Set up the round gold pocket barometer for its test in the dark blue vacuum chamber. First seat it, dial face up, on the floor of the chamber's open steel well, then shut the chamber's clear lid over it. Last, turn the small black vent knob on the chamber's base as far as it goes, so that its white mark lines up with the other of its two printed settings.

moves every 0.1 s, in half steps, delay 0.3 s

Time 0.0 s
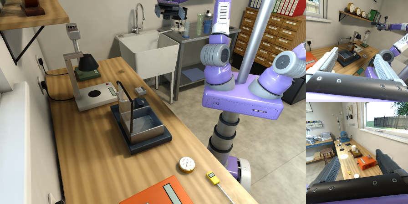C538 R521549461509507401401489490094e589531519 L620564372410507544543491590094e690531413

hold
R503510493506500497500
R510524484513498492500
R517546469523498482500
R523568456532498474500
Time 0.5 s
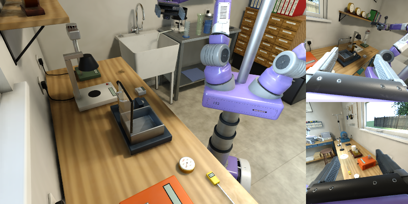C538 R521549461509507401401490490094e589531519 L620564372410507544543491590094e690531413

R529588442542498471500
R534600434546498470500
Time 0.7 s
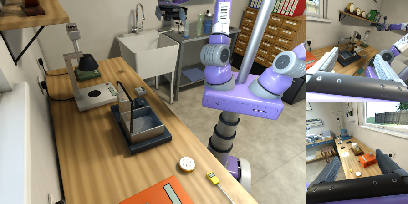C538 R522552458511513401401494489094e589530518 L620564372410507544543491590094e690531413

R535606429546498472500
R533608428545500476500
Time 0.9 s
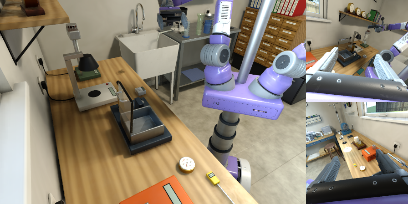C538 R525561453513524404401506488094e589528514 L620564372410507544543491590094e690531413

R528608426543502481500
R526606425540504483500
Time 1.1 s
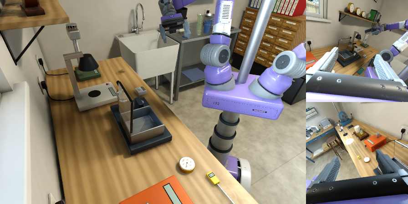C538 R528572446517538409402519490094e589526509 L620564372410507543543491590094e690531413

R524604423535504490500
R521602421534504494500
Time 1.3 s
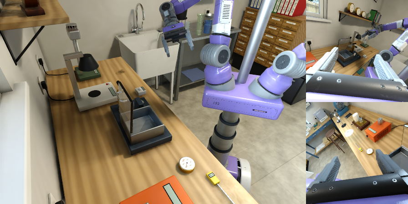C538 R532586436522554418405531495094e584523503 L620564372410507543543491590094e690531413

R517602420530504499500
R513600419527506504500
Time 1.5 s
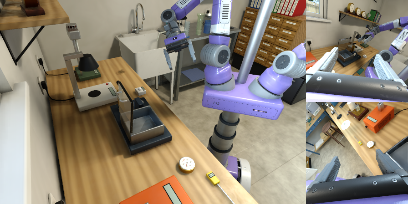C538 R534595430524561424407536499094e581522501 L620564372410507543543491590094e690531413

R510600417523508506500
R510600417522508511500
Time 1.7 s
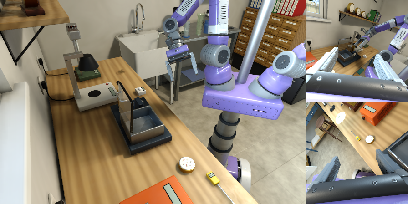C538 R536606421524569432407537505094e574521496 L620564372410507543543491590094e690531413

R510600417519506515500
R508598415517506519500
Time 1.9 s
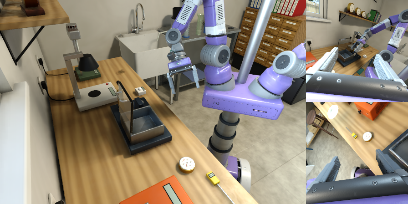C538 R538617413522576438407535510094e565521490 L620564372410507543543491590094e690531413

R504596416516506522500
R502592415512506524500
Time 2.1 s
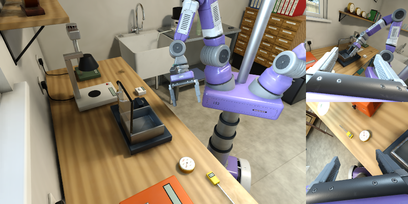C538 R539627404518581444406531515094e554523482 L620564372410507543543491590094e690531413

R500588417510506525500
R499582423510506525500
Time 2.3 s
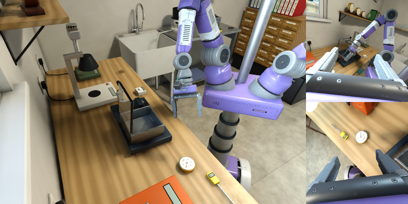C538 R540638396511586450404523518094e544527472 L620564372410507543543491590094e690531413

R497568436508504521500
R498548454505504515500
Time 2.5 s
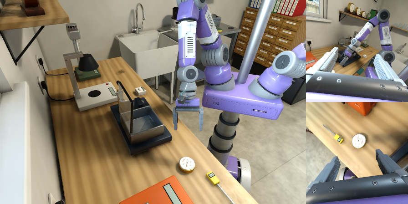C538 R540648387503588453403515521094e539532458 L620564372410507543543491590094e690531413

R498526474504502510500
R498510488
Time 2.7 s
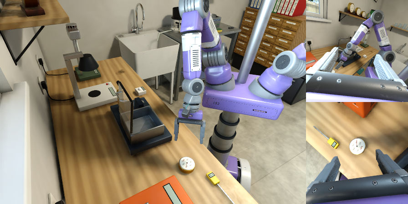C538 R540656379495590457403506523094e540537443 L620564372410507543543491590094e690531413

hold
hold
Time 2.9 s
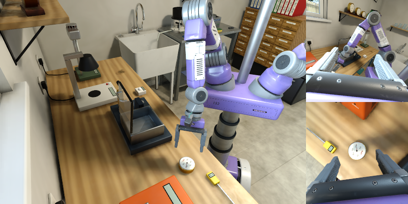C538 R540661375490591459403501524094e543541433 L620564372410507543543491590094e690531413

hold
R499516494
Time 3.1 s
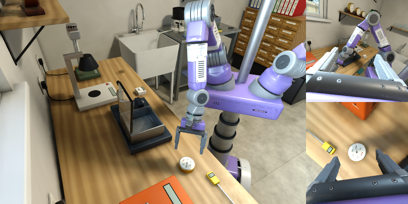C538 R540662374490591459403500524094e544541432 L620564372410507544543491590094e690531413

R500534488502502500500
R499554484504502499500
R499564480
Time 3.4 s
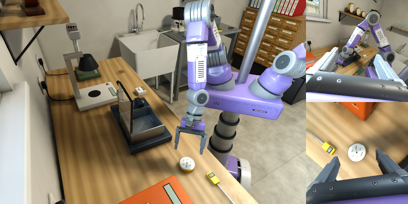C538 R539662374490591459403500524094e543543431 L620564372410507544543491590094e690531413

R500564486502500498500
R501554492502500498500
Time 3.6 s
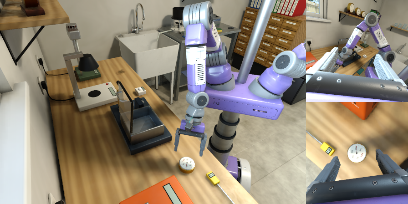C538 R539665373490591460403500524094e542544429 L620564372410507544543491590094e690531413

R501542496
R500534498
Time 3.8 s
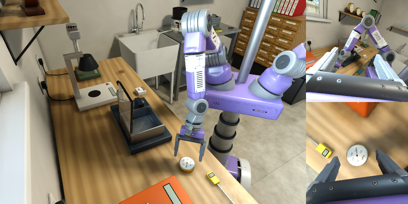C538 R539672371490592461403500525094e540550425 L620564372410507544543491590094e690531413

R500518500
hold
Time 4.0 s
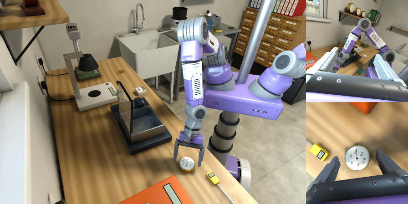C538 R539678370491592462403501525094e537556422 L620564372410507544543491590094e690531413

R500500500
R500500500500500500470
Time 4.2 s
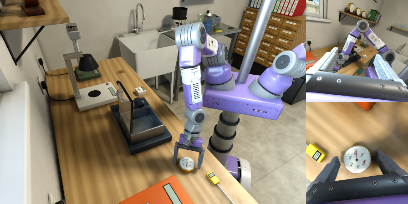C538 R539682370491592462403501525094e536559421 L620564372410507544543491590094e690531413

hold
hold
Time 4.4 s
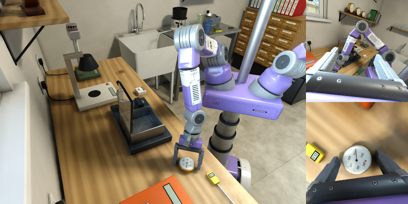C538 R539682370491592462403501525094e535560421 L620564372410507544543491590094e690531413

hold
hold
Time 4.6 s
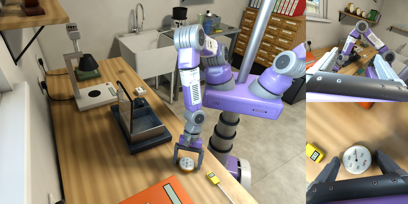C538 R539682370491592462403501525094e535560421 L620564372410507544543491590094e690531413

hold
hold
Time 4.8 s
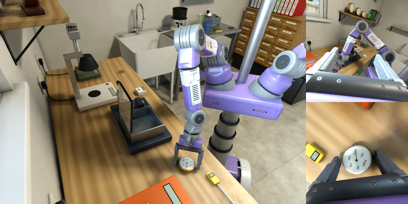C538 R539682370491592462403501525083e535560421 L620564372410507544543491590094e690531413

R500500500500500502493
R500500500500500502504
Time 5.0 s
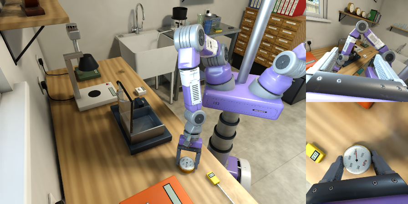C538 R539682370491592462403501525071e535560421 L620564372410507544543491590094e690531413

R500500500500500500500
hold
hold
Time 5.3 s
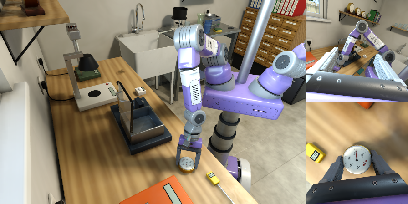C538 R539682370491592462403500525071e535560421 L620564372410507544543491590094e690531413

hold
hold
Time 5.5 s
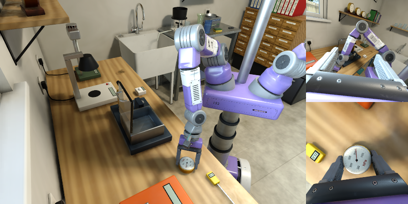C538 R539682370490592462403500525070e535560421 L620564372410507544543491590094e690531413

hold
R496482503500502500500
R491464510500504500500
R479446520500512500500
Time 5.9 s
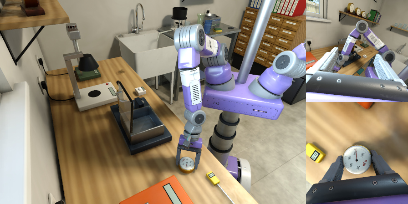C538 R539682370491592462403500525071e535560421 L620564372410507544543491590094e690531413

R469440534500524500500
R462438539500532500500e530440536
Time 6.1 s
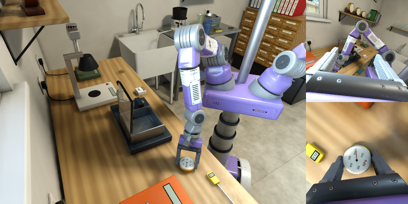C538 R539681370490592462403500525071e536559421 L620564372410507544543491590094e690532413

R460444541500534500500
R458446541500534500500
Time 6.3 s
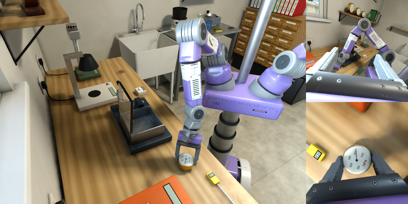C538 R537676372489592462404500529071e537554424 L620564372410507544543491590094e690532413

R457446544502536502500
R459444543502536502500
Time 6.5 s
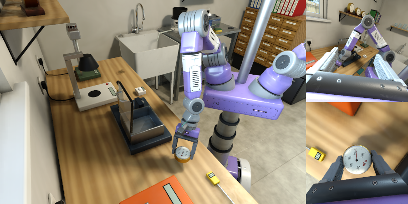C538 R533669376485592464408501540071e540547428 L620564372410507544543491590094e690532413

R459444543500534500500
R453448546500534500500e539464530
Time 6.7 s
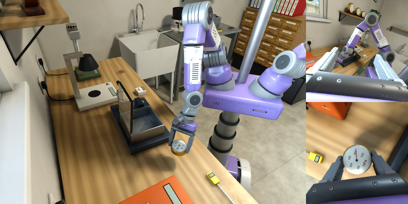C538 R529664381480592466414501551071e543542432 L620564372410507544543491590094e690532413

R448454551500534502500e510472545
R441464562500532500500e482480560
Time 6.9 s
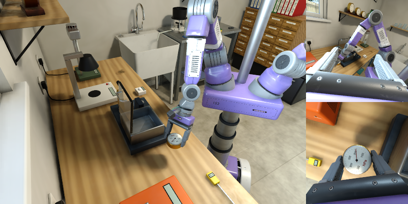C538 R524656387475592470423500564071e551534437 L620564372410507544543491590094e690532413

R433472574502530500500
R430482577502526500500
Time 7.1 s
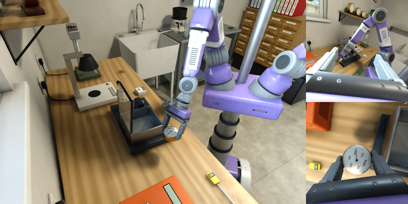C538 R520652391472592472430500571071e552532439 L620564372410507544543491590094e690531413

R429492575500520500500
R433500572500516502500
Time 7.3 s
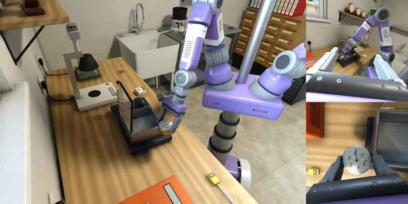C538 R514648397469592476439500579071e551530445 L620564372410507544543491590094e690532413

R438502565500514502500
R452500551500510500500
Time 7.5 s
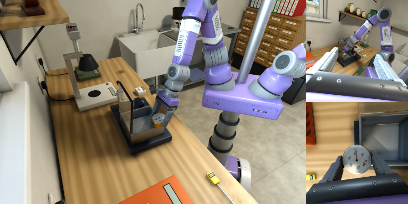C538 R507646405467592480447500585071e548529452 L620564372410507544543491590094e690532413

R467500536500508500500
R483500517
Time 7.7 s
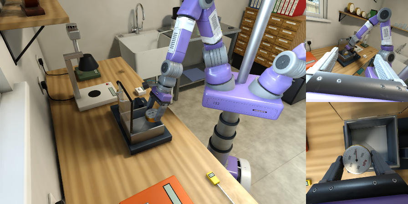C538 R500646413466592482452500588071e545529455 L620564372410507544543491590094e690532413

hold
hold
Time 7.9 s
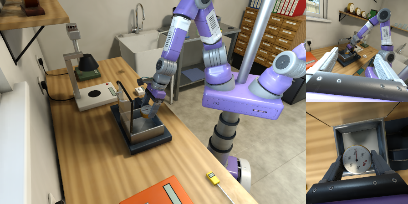C538 R494646419465592483456500590071e543529458 L620564372410507544543491590094e690532413

R502498500
R500500500
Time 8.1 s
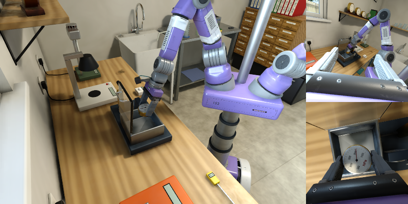C538 R492646422465592484458500591071e543529459 L620564372410507544543491590094e690532413

R497512496
R495530493
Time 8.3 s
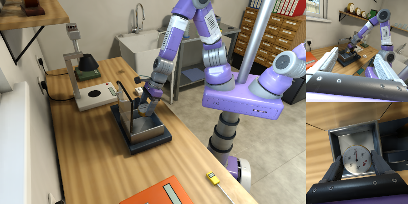C538 R492646421465592484458500591071e543529459 L620564372410507544543491590094e690532413

R492542491e525528392
R488544492e537540372
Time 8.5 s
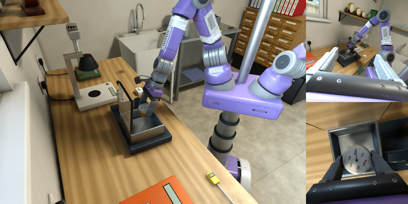C538 R492646421465592484458500591071e543529459 L620564372410507544543491590094e690532413

R484540488e530548386
R487550492e514560404
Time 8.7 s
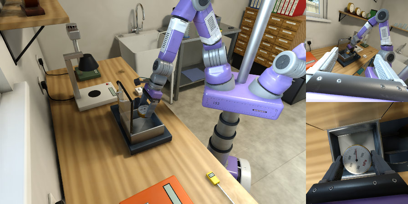C538 R491651421465592484457500591071e544533446 L620564372410507543543491590094e690531413

R487560494e502570415
R489556498e497562436
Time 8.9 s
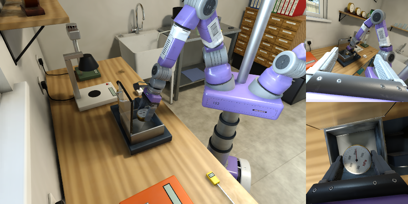C538 R490654420465592483457500590071e546535439 L620564372410507544543491590094e690531413

R495542495e495546460
R500528498
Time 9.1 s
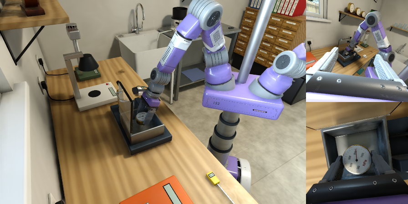C538 R489660419465592484458500591071e548541429 L620564372410507543543491590094e690531413

R500516500
R500508502
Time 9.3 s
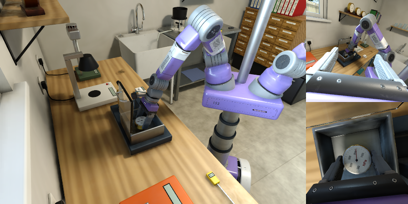C538 R487666418465592484458500591071e547548422 L620564372410507543543491590094e690531413

hold
R500500500
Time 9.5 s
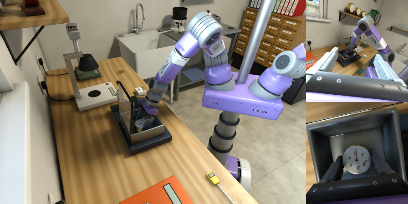C538 R487670418465592484458500591071e547552419 L620564372410507543543491590094e690532413

hold
R500500500500500500516
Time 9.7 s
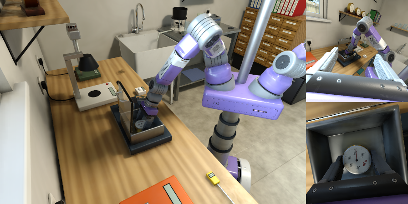C538 R487671418465592484458500591071e547553418 L620564372410507544543491590094e690532413

hold
hold
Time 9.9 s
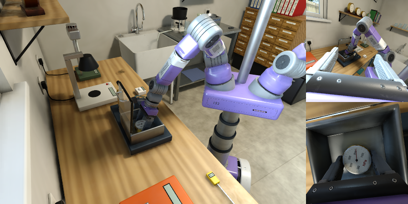C538 R487671418465592484458500591071e547553418 L620564372410507544543491590094e690532413

hold
hold
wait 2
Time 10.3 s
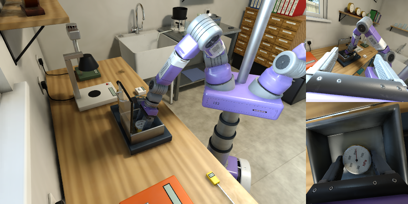C538 R487671418465592483458500591071e547553418 L620564372410507544543491590094e690532413

hold
hold
